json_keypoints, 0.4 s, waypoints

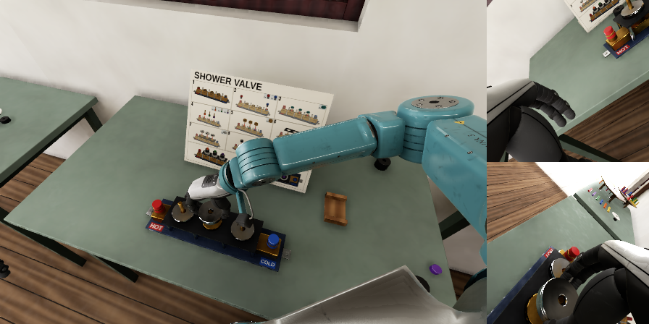R 387 -35 123, 0 0 -100, 57 82 0, 51, tips 15 13 124, 24 79 125, 6 78 125. L 341 390 154, 0 0 -100, -90 44 0, 56, tips 15 -11 124, 24 -82 126, 6 -83 125. Base. Head -19 50. Camera 111 -25 621, 61 -20 -77, -32 -95 0
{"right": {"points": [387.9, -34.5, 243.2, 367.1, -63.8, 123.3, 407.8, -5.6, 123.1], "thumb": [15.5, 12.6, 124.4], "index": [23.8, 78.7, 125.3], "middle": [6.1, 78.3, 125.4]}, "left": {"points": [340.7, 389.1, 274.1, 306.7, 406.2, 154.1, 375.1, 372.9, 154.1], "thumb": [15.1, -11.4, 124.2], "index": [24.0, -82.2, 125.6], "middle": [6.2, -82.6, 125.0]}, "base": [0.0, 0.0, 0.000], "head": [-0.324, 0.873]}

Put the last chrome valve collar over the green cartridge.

{"right": {"points": [389.3, -34.1, 241.6, 372.7, -56.7, 121.5, 405.6, -10.5, 121.7], "thumb": [16.7, 29.6, 122.4], "index": [22.9, 69.6, 124.1], "middle": [6.1, 70.2, 123.1]}, "left": {"points": [340.9, 389.3, 274.3, 306.6, 406.8, 154.4, 375.4, 372.9, 154.3], "thumb": [16.6, -10.7, 124.2], "index": [24.0, -82.0, 125.6], "middle": [6.2, -82.9, 125.5]}, "base": [-0.1, -0.1, 0.000]}
